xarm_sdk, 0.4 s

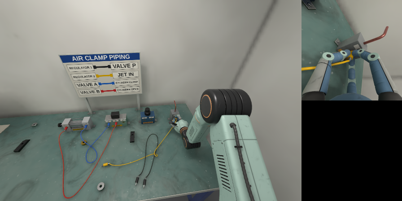R 619 -65 900, 96 0 -29, 14 -87 47, 7, tips 0 -12 146, 9 4 144, -11 7 146. Base. Head -7 38. Camera 57 199 1522, 79 -10 -61, -13 -99 0
arm.set_servo_cartesian([619.2, -65.1, 899.6, 121.7, -56.6, 62.4])
arm.set_gripper_position(44)
arm.move_thumb(0.0, -12.3, 145.6)
arm.move_index(8.6, 4.1, 144.3)
arm.move_middle(-11.4, 6.8, 146.0)
base.move(0.0, 0.0, 0.0)
head.move(-7.4, 37.5)

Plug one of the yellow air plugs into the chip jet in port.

arm.set_servo_cartesian([620.0, -65.2, 898.5, 121.7, -56.6, 62.4])
arm.set_gripper_position(0)
arm.move_thumb(0.0, -11.8, 143.6)
arm.move_index(7.7, 4.7, 142.3)
arm.move_middle(-7.4, 4.4, 142.0)
base.move(0.2, 0.0, 0.0)
